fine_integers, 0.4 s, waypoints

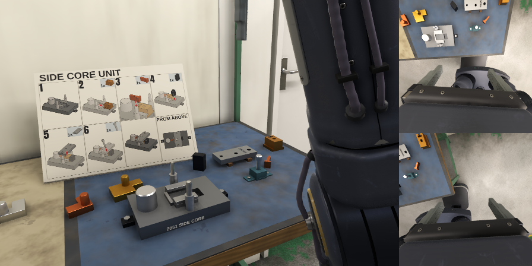R 393 -214 309, 0 0 -100, 0 -100 0, 110. L 338 164 356, 0 0 -100, 0 -100 0, 110. Base. Camera -114 430 363, 90 -25 -35, -28 -96 -3
39332,-21353,30942,-31379,58,24,11000,33764,16366,35565,-31380,31,45,11000,0,0,0

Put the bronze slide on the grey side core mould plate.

39349,-20807,31025,-31418,25,26,11000,33770,16919,35510,-31421,2,34,11000,-457,-2295,-413
